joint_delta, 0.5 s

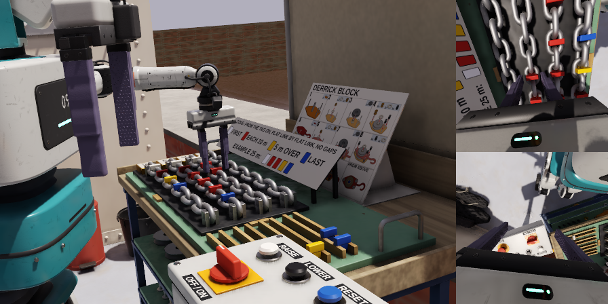R joints 144 57 -100 120 -47 106 -114, 290 -235 329, 0 0 -100, 0 100 0, 128. L joints 91 100 -93 96 -90 88 -66, 314 592 75, 0 0 -100, -88 -47 0, 48. Torso joints 371. Base. Camera 470 -797 454, -8 97 -24, 99 7 -8

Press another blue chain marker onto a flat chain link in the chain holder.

L510449554543510564595500 B500500500
